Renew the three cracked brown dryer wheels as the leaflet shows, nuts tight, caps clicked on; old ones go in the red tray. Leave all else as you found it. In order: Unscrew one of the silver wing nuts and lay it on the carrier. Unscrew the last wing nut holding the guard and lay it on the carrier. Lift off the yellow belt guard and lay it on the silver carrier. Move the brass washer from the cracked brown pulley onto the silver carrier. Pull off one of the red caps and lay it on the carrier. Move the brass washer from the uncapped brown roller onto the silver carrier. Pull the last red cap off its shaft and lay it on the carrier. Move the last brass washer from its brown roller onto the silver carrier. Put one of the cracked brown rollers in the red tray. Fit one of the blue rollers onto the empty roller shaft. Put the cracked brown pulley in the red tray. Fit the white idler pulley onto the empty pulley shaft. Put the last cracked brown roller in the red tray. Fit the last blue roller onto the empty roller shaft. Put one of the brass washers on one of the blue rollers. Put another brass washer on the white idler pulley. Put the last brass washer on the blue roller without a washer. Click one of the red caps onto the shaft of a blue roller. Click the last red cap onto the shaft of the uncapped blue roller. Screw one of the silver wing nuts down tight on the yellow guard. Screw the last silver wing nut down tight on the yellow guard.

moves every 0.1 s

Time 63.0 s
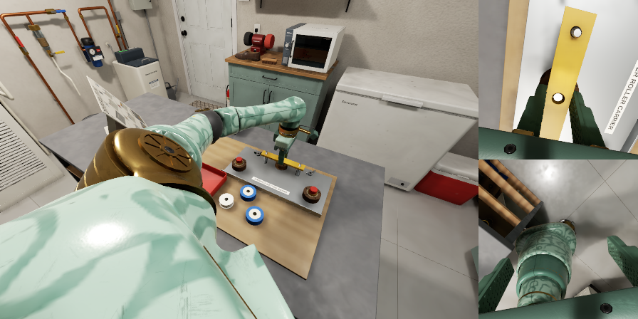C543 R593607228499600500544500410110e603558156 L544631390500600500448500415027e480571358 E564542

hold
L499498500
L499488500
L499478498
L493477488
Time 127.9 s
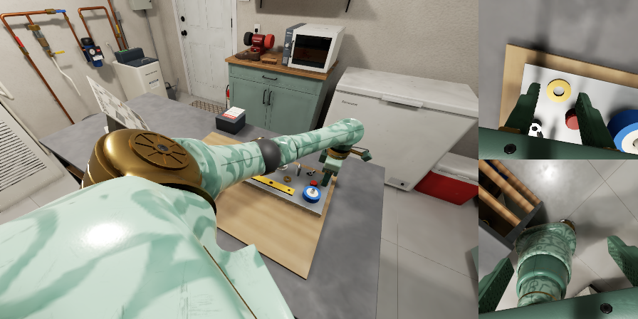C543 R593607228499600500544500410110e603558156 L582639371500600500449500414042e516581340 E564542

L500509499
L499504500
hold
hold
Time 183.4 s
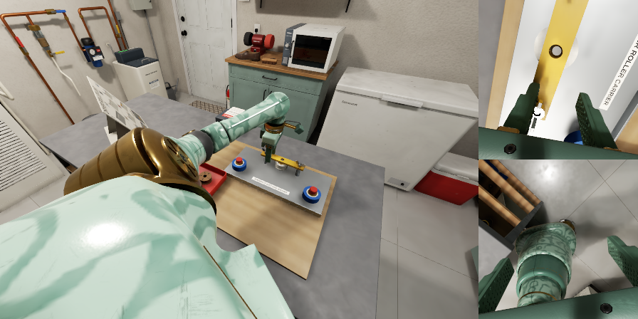C543 R593608228499600500544500410110e602558156 L532629391500600501458500409044e472583352 E564542

L481500486499491499500e475499498
L473499497499492500500e473496499
L473499510499492500500e481494501
L481500519499491500500
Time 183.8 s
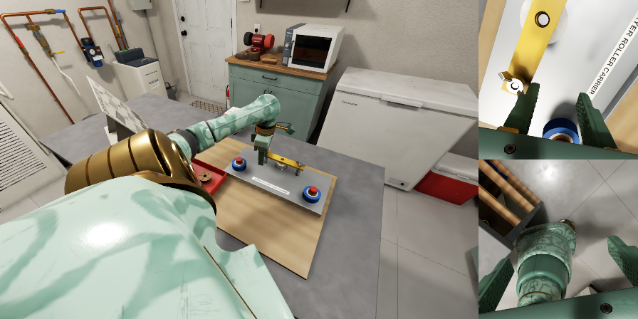C543 R593608228499600500544500410110e603558156 L523628390500600500470500405043e462582351 E564542

L495500523500491500500
L511500522500491501500
L524499513500491501500
L532499502501492500500
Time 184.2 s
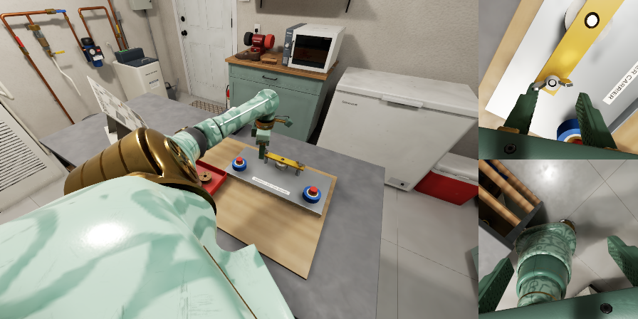C543 R593608228499600500544500410110e603558156 L526629398500600499483499401043e471581353 E564542

L530499490501492500500
L523499481500492500500
L507499477500492499500
L492499478500491499500e478504497
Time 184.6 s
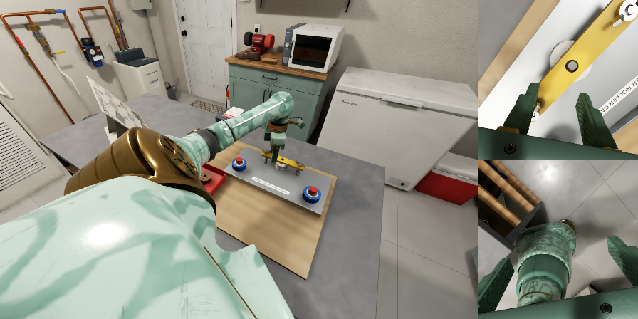C543 R593608228499600500544500410110e602558156 L535629391500600500496500400044e475583352 E564542

L479499485500491500500e471500498
L471499494500492500500e469495500
L473500507499492500500
L481500517499491500500
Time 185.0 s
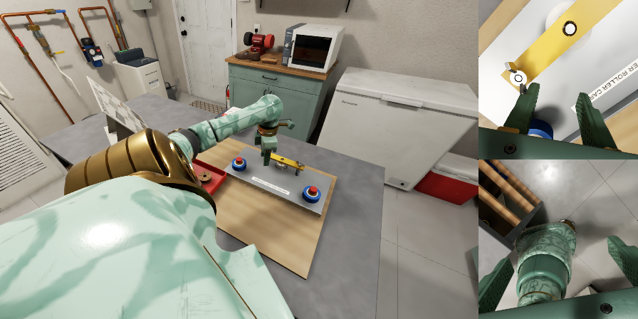C543 R593607228499600500544500410110e603558156 L525628389501600500508500400043e463582352 E564542

L497500523500491501500
L512500524500492501500
L525500517500492500500
L532499507500492500500
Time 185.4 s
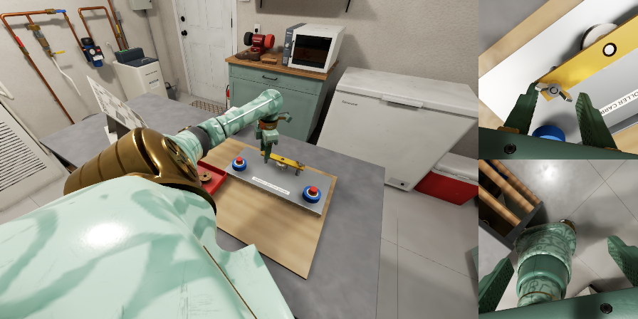C543 R593607228499600500544500410110e603558156 L529629398500600499522499402043e473581353 E564542

L529498494501495500500
L519499483
L504499476
L490499475e476505497
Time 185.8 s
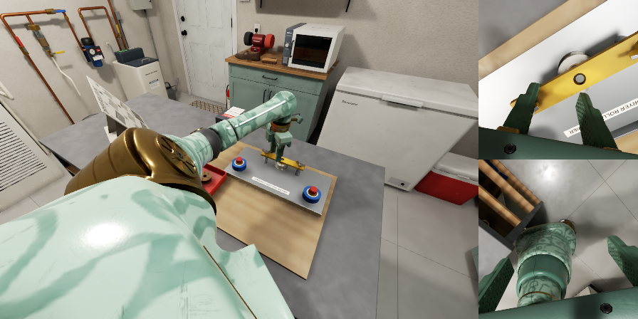C543 R593607228499600500544500410110e603558156 L537628392500600500526500403044e477582352 E564542

L477500483e468501498
L470500493e467496499
L472500505
L480500516
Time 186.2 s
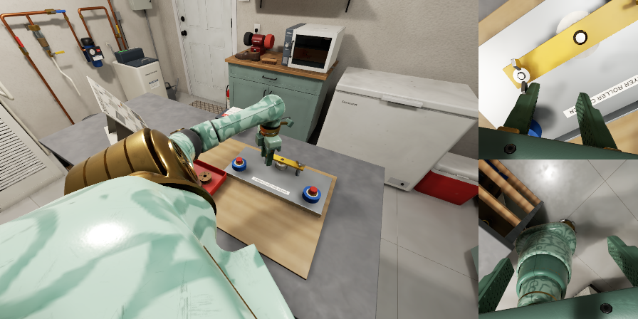C543 R593608228499600500544500410110e603558156 L526629389500600501526500403043e465582352 E564542

L495500523
L509500524
L521499517
L529499507
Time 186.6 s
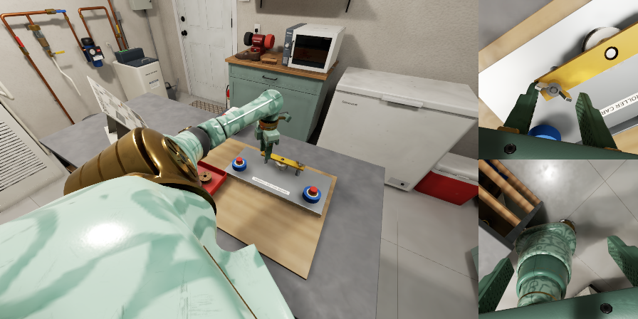C543 R593608228499600500544500410110e603558156 L529629398499600499526499403043e473581353 E564542

L528499495
L521499484
L506499477
L491499475e477506497
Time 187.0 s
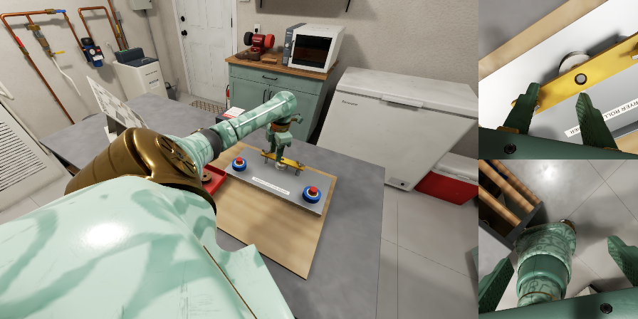C543 R593608228499600500544500410110e602558156 L537629394499600500526500403044e477583352 E564542

L478499482
L471500492
L472500504
L478500515
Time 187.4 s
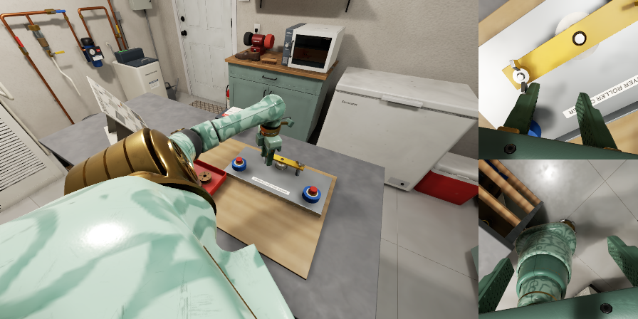C543 R593607228499600500544500410110e603558156 L527628389500600501526501403043e465582352 E564542

L493500523
L508500524
L521500516
L525499508501500500491
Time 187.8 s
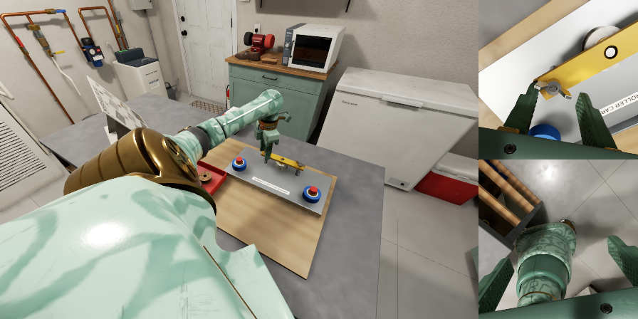C543 R593607228499600500544500410110e603558156 L529629397500600499526499403043e473581353 E564542

L510500505
L492501505
L489501503
hold
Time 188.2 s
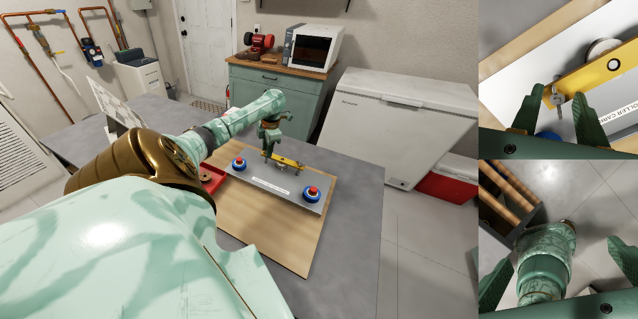C543 R593607228499600500544500410110e603558156 L529629399500600500526500403034e474581353 E564542

hold
L500500500500500500466
hold
hold
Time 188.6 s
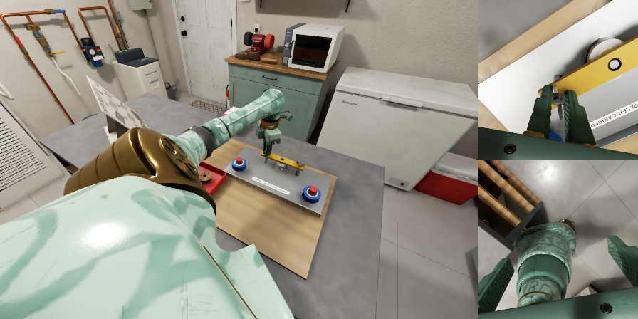C543 R593607228499600500544500410110e603558156 L529629399500600500526500403014e474581353 E564542

hold
L499500500500504500500
L499500500500522500500e502503498
L499500500500541500500
